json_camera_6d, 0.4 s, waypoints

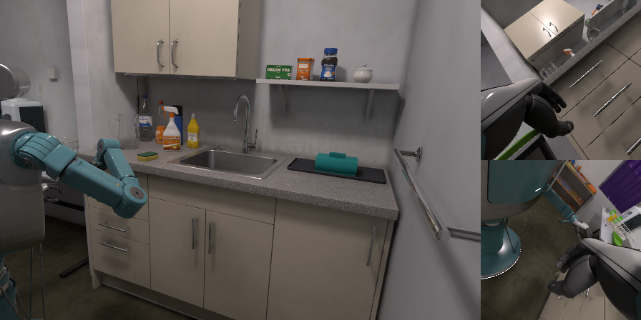R -616 139 1233, 5 98 20, -93 -3 37, 28, tips 15 26 124, 21 68 125, 4 69 125. L -924 183 1490, 43 41 81, -36 89 -26, 30, tips 15 -25 124, 21 -69 125, 4 -70 125. Base. Camera 706, 5 -97 -25
{"right": {"position": [-0.616, 0.139, 1.233], "rotation": [-0.372, 0.207, -0.905, -0.927, -0.031, 0.374], "gripper": 0.028, "thumb": [0.015, 0.026, 0.124], "index": [0.021, 0.068, 0.125], "middle": [0.004, 0.069, 0.125]}, "left": {"position": [-0.924, 0.183, 1.490], "rotation": [0.827, 0.182, -0.532, -0.365, 0.894, -0.261], "gripper": 0.030, "thumb": [0.015, -0.025, 0.124], "index": [0.021, -0.069, 0.125], "middle": [0.004, -0.070, 0.125]}, "base": [0.000, 0.000, 0.000]}

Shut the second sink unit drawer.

{"done": true}
